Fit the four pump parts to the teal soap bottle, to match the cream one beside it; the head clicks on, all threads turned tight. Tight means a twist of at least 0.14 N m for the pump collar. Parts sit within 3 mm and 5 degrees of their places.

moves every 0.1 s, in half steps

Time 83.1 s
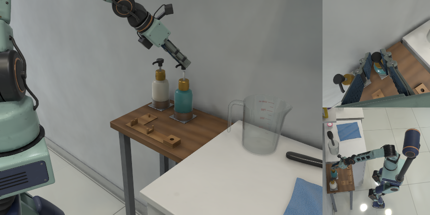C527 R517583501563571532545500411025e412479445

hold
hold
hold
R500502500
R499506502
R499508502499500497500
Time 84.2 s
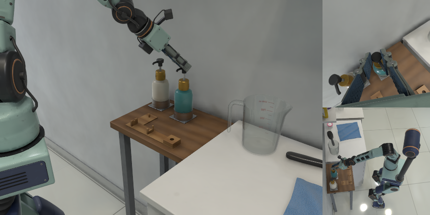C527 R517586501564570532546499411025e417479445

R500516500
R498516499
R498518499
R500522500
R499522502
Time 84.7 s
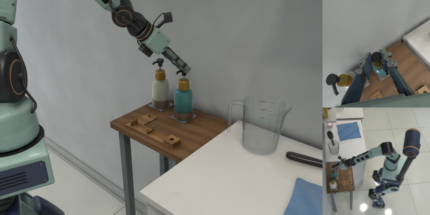C527 R518589501564570532546499411025e420479444

hold
R498514499
R498510499
R498504499
R500500500
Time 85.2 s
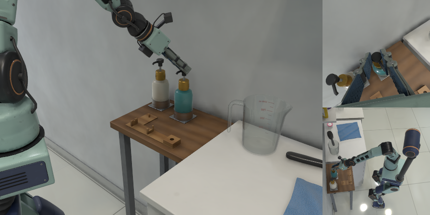C527 R517589501564570532546499411025e419479444

R500496500
R500490500
R500488500
R499492502
hold
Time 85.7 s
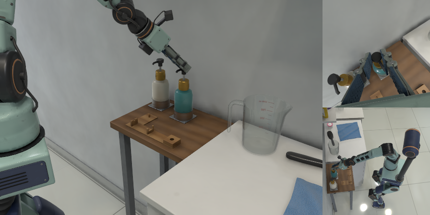C527 R517587501563571532546499411025e417479445

hold
hold
R500502500
R500506500
R498510499
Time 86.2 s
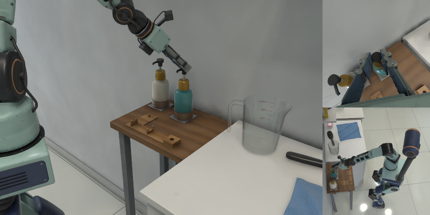C527 R517588501563571532546499411025e418479445

R498510499
hold
hold
R500504500499500502535
hold
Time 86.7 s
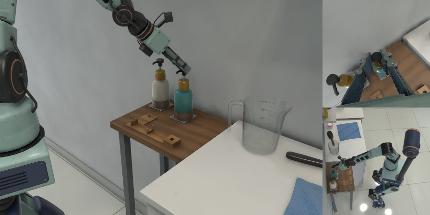C527 R517589501563571532546499411028e419479445

R500502500
hold
hold
hold
R498498499
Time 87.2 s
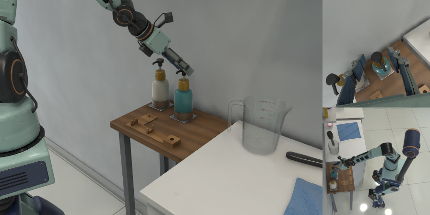C527 R517589501563571532546499411060e419479445

R490488493
R481474489
R469460486499500502500
R464452483497500505500
R464442483496500509500
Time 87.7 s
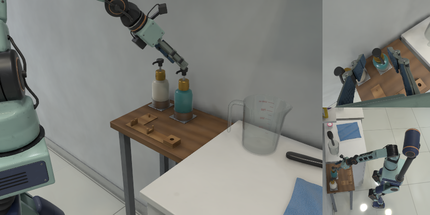C527 R511581498561572532546500411060e406478442

R468434483494500513500
R473438487492502512500
R481450489494502508500
R489470495
hold
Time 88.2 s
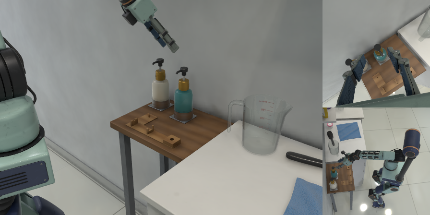C527 R504566495555579528546500411060e391480440

hold
hold
hold
hold
hold
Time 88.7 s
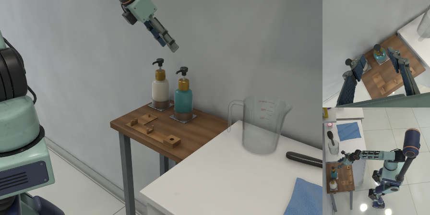C527 R505566495555579528545500411060e391480441

hold
hold
hold
hold
hold
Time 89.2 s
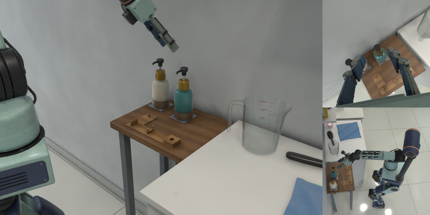C527 R505566495555579528545500411060e391480441

done
